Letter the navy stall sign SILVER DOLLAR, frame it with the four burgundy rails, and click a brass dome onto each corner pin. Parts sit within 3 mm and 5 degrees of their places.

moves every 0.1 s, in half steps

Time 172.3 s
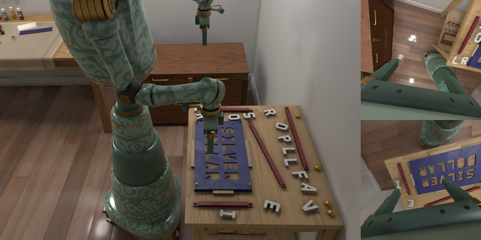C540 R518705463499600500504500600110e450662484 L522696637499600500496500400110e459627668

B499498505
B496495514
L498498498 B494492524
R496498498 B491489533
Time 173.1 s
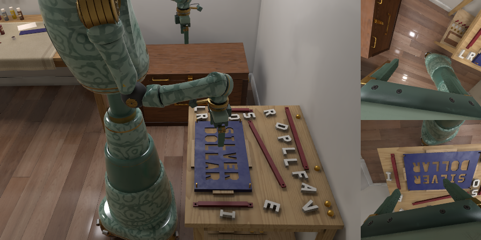C540 R526705471499600500483500599110e454662479 L494696643499600500517500401110e429627662

B483475569
B482473575
B481473578
B481472580
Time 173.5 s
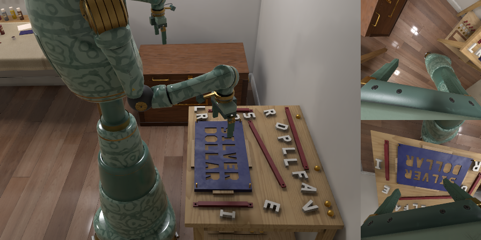C540 R532705483500600500462500592110e461662474 L462696643499600500539500408110e396627647

B481471581
B481470583
B481471581
B481472579
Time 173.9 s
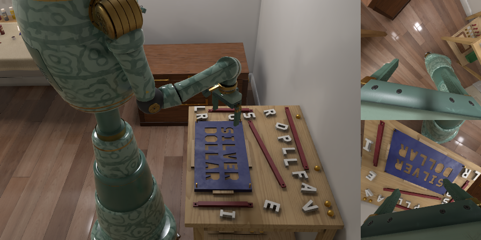C540 R536705496500600499440500580110e469662470 L429696635499600500560500420110e364627623

B481473576
B483475570
B484477566
B486479559
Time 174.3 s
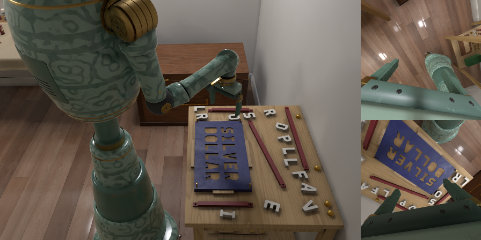C540 R536705508500600499425500566110e476662469 L403696621499600500576500434110e341627595

B487482552
B489484545
B491488536
B493491527
